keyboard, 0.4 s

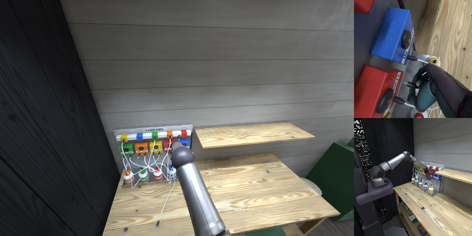R -36 780 767, -62 66 43, 76 64 11, 1, tips 17 35 106, 19 57 108, 7 45 62, -10 44 55, -22 42 50. Base. Camera 1011, 0 47 88, 100 0 0

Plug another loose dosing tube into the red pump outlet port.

> a2 f1 w11 k1 q2 x1 thumb 0 -1 1 index 0 1 1
